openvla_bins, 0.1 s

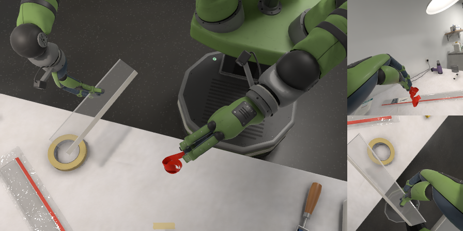R -216 -70 961, 79 30 53, -59 16 79, 0, tips 15 37 146, 23 49 144, 6 50 144. L 30 66 658, -62 54 56, 45 -34 82, 0, tips 14 -38 145, 24 -43 144, 6 -47 144. Camera 990, 1 -45 -89

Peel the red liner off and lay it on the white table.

128 128 128 128 128 128 0 128 128 128 128 128 128 128 128 128 131 126 147 127 128 126 0 128 128 128 128 128 128 128 128 128
